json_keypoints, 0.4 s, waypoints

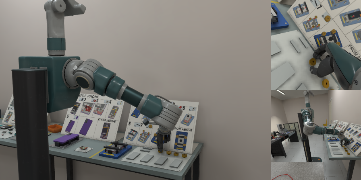R 535 -263 28, 0 0 -100, 87 49 0, 34, tips 15 22 124, 24 72 125, 6 71 125, -10 40 66, -21 39 59. Base. Camera -778 -863 561, 86 50 -14, 50 -87 0
{"arm": {"points": [535.2, -263.1, 148.3, 511.1, -276.3, 28.4, 558.2, -249.6, 28.2], "thumb": [14.7, 22.3, 124.2], "index": [24.1, 71.7, 125.4], "middle": [6.3, 71.1, 125.0], "ring": [-9.9, 40.5, 65.8], "little": [-21.0, 39.3, 59.4]}, "base": [0.0, 0.0, 0.000]}

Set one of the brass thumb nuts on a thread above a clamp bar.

{"arm": {"points": [537.5, -262.2, 137.5, 512.3, -275.6, 17.8, 560.1, -248.5, 17.3], "thumb": [14.8, 21.7, 124.2], "index": [24.1, 72.0, 125.3], "middle": [6.3, 71.4, 125.0], "little": [-21.5, 39.3, 58.7]}, "base": [-0.1, -0.1, 0.000]}
